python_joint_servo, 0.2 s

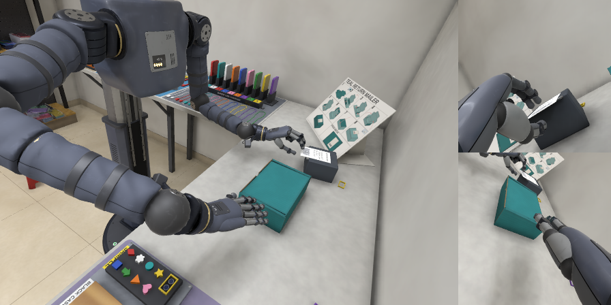R joints 74 60 -97 82 139 -41 -77, 559 -258 945, 9 22 -97, 38 89 24, 28, tips 55 104 75, 27 143 97, 5 151 106, -18 142 101, -40 123 85. L joints -5 13 -14 100 -86 -31 95, 578 253 929, 82 21 -53, -51 -13 -85, 28, tips 15 -25 124, 24 -69 125, 6 -68 125, -10 -40 66, -22 -39 59. Torso joints 777. Base. Camera 709 -592 1414, -38 74 -56, 85 52 12
right.servo_j([1.295, 1.044, -1.697, 1.439, 2.430, -0.708, -1.350])
right.gripper.move(0.028)
right.move_thumb(0.055, 0.104, 0.075)
right.move_index(0.027, 0.143, 0.097)
right.move_middle(0.005, 0.151, 0.106)
right.move_ring(-0.018, 0.142, 0.101)
right.move_little(-0.040, 0.123, 0.085)
left.servo_j([-0.086, 0.222, -0.248, 1.742, -1.504, -0.533, 1.662])
left.gripper.move(0.028)
left.move_thumb(0.015, -0.025, 0.124)
left.move_index(0.024, -0.069, 0.125)
left.move_middle(0.006, -0.068, 0.125)
left.move_ring(-0.010, -0.040, 0.066)
left.move_little(-0.022, -0.039, 0.059)
torso.move(0.777)
base.move(0.000, 0.000, 0.000)

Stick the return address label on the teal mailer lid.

right.servo_j([1.295, 1.044, -1.697, 1.438, 2.430, -0.709, -1.350])
right.move_thumb(0.054, 0.104, 0.075)
right.move_middle(0.005, 0.154, 0.101)
right.move_ring(-0.017, 0.145, 0.097)
right.move_little(-0.040, 0.122, 0.086)
left.servo_j([-0.032, 0.222, -0.243, 1.686, -1.488, -0.516, 1.665])
left.move_thumb(0.014, -0.025, 0.124)
left.move_ring(-0.010, -0.041, 0.066)
left.move_little(-0.021, -0.039, 0.059)
